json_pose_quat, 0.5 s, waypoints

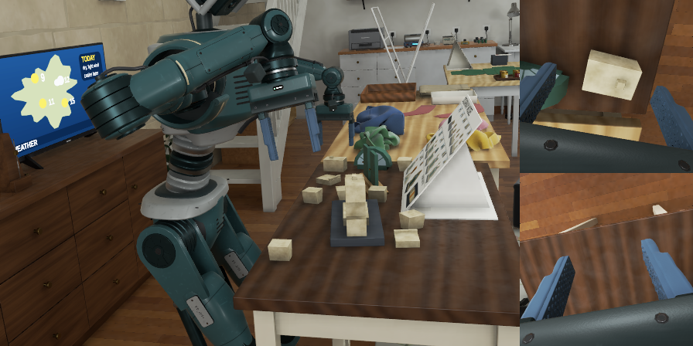R 304 -364 289, 19 -19 -96, -98 -1 -19, 66. L 242 535 101, 0 -1 -100, -99 15 0, 92. Base. Camera 522 -1350 522, -27 93 -26, 96 26 -7
{"right": {"position": [0.304, -0.364, 0.289], "rotation": [0.000, 0.698, -0.703, 0.133], "gripper": 0.066}, "left": {"position": [0.242, 0.535, 0.101], "rotation": [0.003, 0.653, -0.757, 0.003], "gripper": 0.092}, "base": [0.000, 0.000, 0.000]}

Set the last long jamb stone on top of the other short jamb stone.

{"right": {"position": [0.303, -0.364, 0.289]}, "left": {"position": [0.235, 0.570, 0.080], "rotation": [0.000, 0.646, -0.763, 0.001]}}
